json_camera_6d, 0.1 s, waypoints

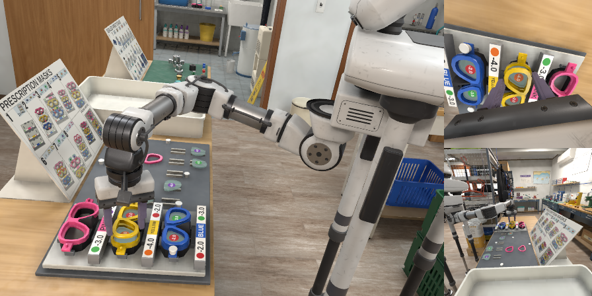R -209 168 790, -11 88 46, -90 11 -43, 57. Base. Camera 619, 11 -88 -46
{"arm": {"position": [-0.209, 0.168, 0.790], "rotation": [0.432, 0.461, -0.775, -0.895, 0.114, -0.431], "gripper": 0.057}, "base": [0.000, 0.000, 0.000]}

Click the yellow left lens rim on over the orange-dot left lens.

{"arm": {"position": [-0.210, 0.181, 0.795], "rotation": [0.422, 0.463, -0.779, -0.900, 0.112, -0.421], "gripper": 0.049}, "base": [0.000, 0.000, 0.000]}
